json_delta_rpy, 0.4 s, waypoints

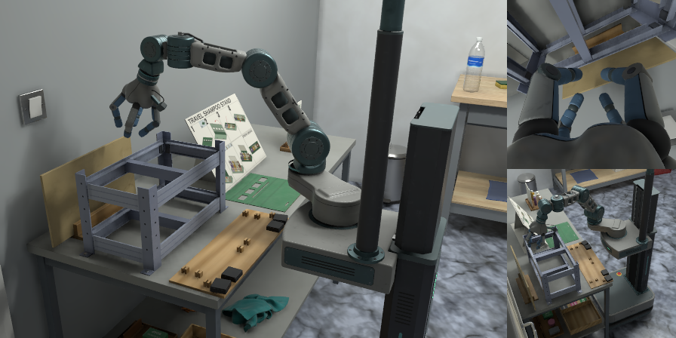R 681 81 322, 40 2 -91, 84 39 38, 50, tips 0 -35 158, 35 0 158, 0 35 157, -35 0 157. Base. Camera -263 1274 791, 38 -84 -38, -91 -42 1

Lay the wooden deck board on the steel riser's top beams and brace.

{"arm": {"position": {"x": 117.3, "y": 46.3, "z": -32.5}, "rotation": {"roll": -9.4, "pitch": 0.3, "yaw": 20.2}, "index": {"index_x": -0.1, "index_y": 0.0, "index_z": 0.1}, "middle": {"middle_x": 0.0, "middle_y": 0.5, "middle_z": 0.0}, "ring": {"ring_x": 0.3, "ring_y": 0.0, "ring_z": 0.0}}}
